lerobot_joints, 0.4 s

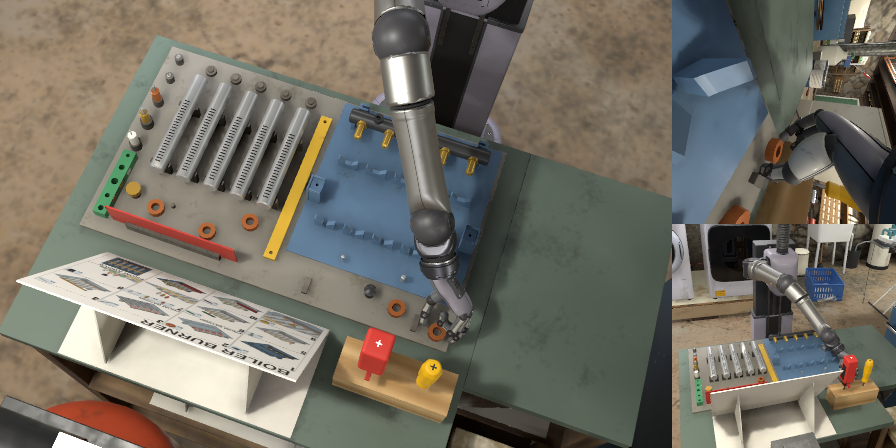R joints 100 -18 20 52 13 0 -88, 658 140 21, 60 -16 -79, 26 97 0, 27, tips 13 12 104, 13 66 105, 5 36 62, -9 34 56. Torso joints 819. Base. Camera 1071 61 1344, -37 -11 -92, -33 94 3
{"j1.pos": 100.3, "j2.pos": -18.2, "j3.pos": 20.5, "j4.pos": 51.5, "j5.pos": 13.0, "j6.pos": 0.3, "j7.pos": -87.5, "grip.pos": 34, "thumb_x.pos": 12.7, "thumb_y.pos": 11.7, "thumb_z.pos": 104.5, "index_x.pos": 12.7, "index_y.pos": 66.4, "index_z.pos": 105.3, "middle_x.pos": 5.0, "middle_y.pos": 36.2, "middle_z.pos": 62.3, "ring_x.pos": -8.7, "ring_y.pos": 33.8, "ring_z.pos": 55.6, "t1.pos": 819.4, "forward.pos": 0.0, "left.pos": 0.0, "turn_left.pos": 0.0}

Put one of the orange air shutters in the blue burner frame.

{"j1.pos": 100.3, "j2.pos": -18.1, "j3.pos": 20.5, "j4.pos": 51.6, "j5.pos": 12.9, "j6.pos": 0.3, "j7.pos": -87.6, "grip.pos": 21, "thumb_x.pos": 12.7, "thumb_y.pos": 18.8, "thumb_z.pos": 104.5, "index_x.pos": 12.7, "index_y.pos": 58.0, "index_z.pos": 105.4, "middle_x.pos": 4.9, "middle_y.pos": 36.3, "middle_z.pos": 62.2, "ring_x.pos": -8.7, "ring_y.pos": 33.9, "ring_z.pos": 55.6, "t1.pos": 819.4, "forward.pos": 0.0, "left.pos": 0.0, "turn_left.pos": 0.0}
